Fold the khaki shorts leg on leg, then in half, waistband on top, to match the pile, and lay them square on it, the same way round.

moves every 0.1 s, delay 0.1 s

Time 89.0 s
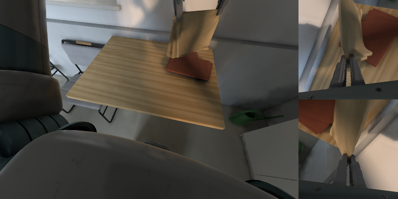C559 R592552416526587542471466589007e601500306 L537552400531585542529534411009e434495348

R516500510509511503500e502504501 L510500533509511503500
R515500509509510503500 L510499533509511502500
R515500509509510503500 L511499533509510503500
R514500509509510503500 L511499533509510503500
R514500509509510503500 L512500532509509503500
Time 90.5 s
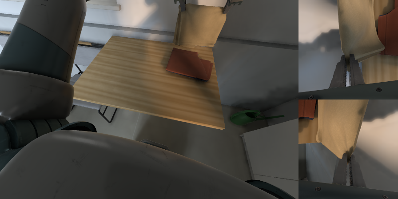C559 R608555429533574559512435575007e605505305 L552555440540573556488564424009e454510355

R506501506506505503500 L509501519507505503500
R505501506506505503500 L508501518506504502500
R504500505505504502500 L507501516506504502500
R503500505505504502500 L506500514505504502500
R503500504504503502500 L505500512505503502500
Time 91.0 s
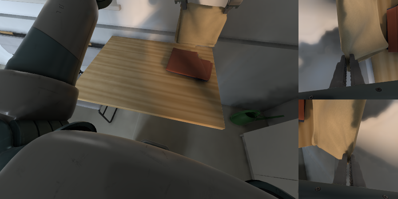C559 R611556432534571562520430569007e605507306 L556556448541570559480570431009e461515356

R503500503504503502500 L504500510504502502500
L503500506
hold
hold
hold
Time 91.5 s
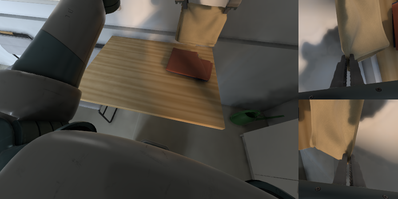C559 R612556434535569564524428565007e606507306 L557556452541569560476572434008e465517355

hold
hold
R499498498 L498497498
hold
R499497497
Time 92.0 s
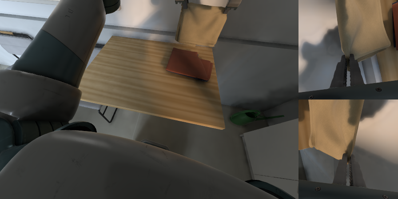C559 R612556433535569564524428565007e606507306 L557556452541568560477572434008e465517355

hold
hold
hold
hold
hold
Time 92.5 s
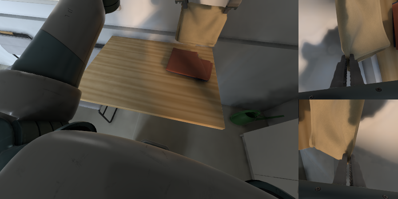C559 R612556433535569564524428565007e606507306 L557556452541568560477572434008e465516355

hold
hold
hold
hold
hold
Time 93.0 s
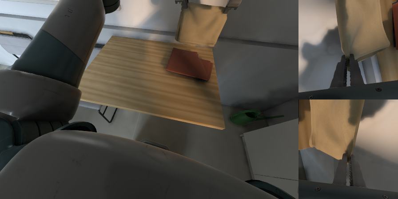C559 R612556433535569564524428565007e606507306 L557556452541568560477572434008e465516355

hold
R500501499 L500501498
R501504499 L501505497501501500500
R501508498 L502508497
R500510497 L500510497
R499511496 L499511497501500500500
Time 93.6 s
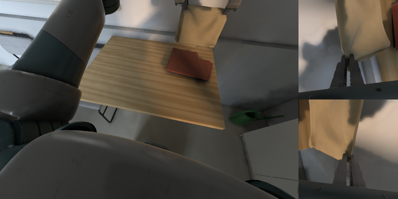C559 R612559433535569564524428565007e607508306 L558559452542568560476572435008e464518356

R498512496501500499500 L498512496
R498512495 L498513495501500500500
R498513494 L498513494
R498513492501500500500 L497513492502500500500
R497513490501500500500e504501498 L496513490
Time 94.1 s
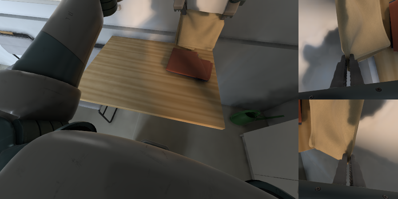C559 R612565432535568564523427565007e609509305 L558565450541567561476573436008e461519357

R496512487 L495512486
R495511484501500500500 L494511484501500499500
R494510481501500500500 L494510481
R494508480502500500500 L493509481501500500500
R493506479 L494507479502501500500
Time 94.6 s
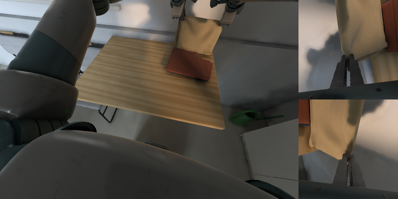C559 R610570426535567565523426564007e612508303 L556570445542566562477574437008e456519358

R493505478 L493505478e486494499
R493504477501501499500 L492504477
R493503477 L492503477501500500500
R493502477501500499500 L492503477501500500500
R493503478501500500500 L493503478
